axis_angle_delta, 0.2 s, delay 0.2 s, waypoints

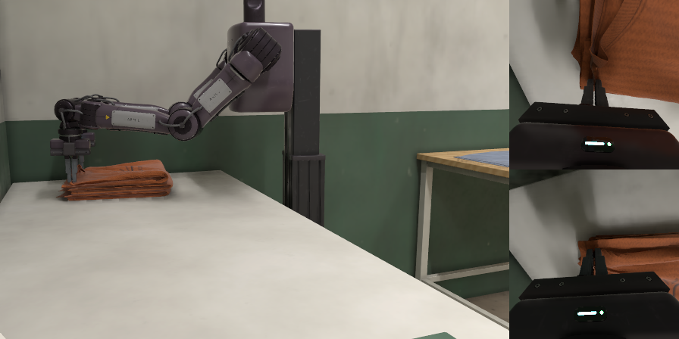R 660 -158 67, 2 0 -100, -100 -9 -2, 4. L 637 74 68, 2 0 -100, -100 -9 -2, 3. Base. Camera 307 1623 341, -15 -97 -16, -99 15 0

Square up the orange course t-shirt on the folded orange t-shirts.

right position: 0.0 -0.1 0.9; rotation: -0.85 0.34 -0.41 0.3; gripper: 0.5
left position: 0.2 0.1 0.9; rotation: 0.68 -0.72 -0.10 0.6; gripper: 0.4
base: 0.0 0.0 0.0
